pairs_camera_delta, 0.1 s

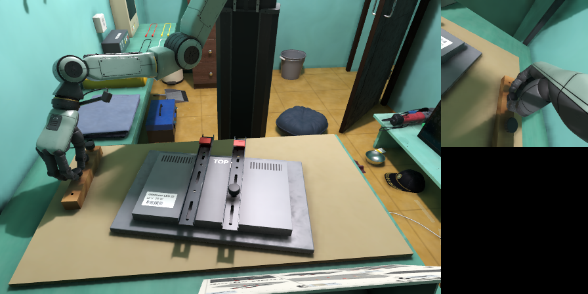R -394 61 761, 1 78 62, -26 61 -75, 19, tips 20 38 148, 31 77 150, 8 76 150, -14 48 77. Base. Camera 595, -1 -78 -62

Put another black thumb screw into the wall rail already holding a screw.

position x=+0 y=-7 z=-6 grip=-15 thumb thumb_x=+0 thumb_y=+10 thumb_z=-3 index index_x=-1 index_y=-5 index_z=-1 middle middle_x=+0 middle_y=-5 middle_z=-2 ring ring_x=+0 ring_y=+0 ring_z=-3 | base forward=+0 left=+0 turn_left=+0.0
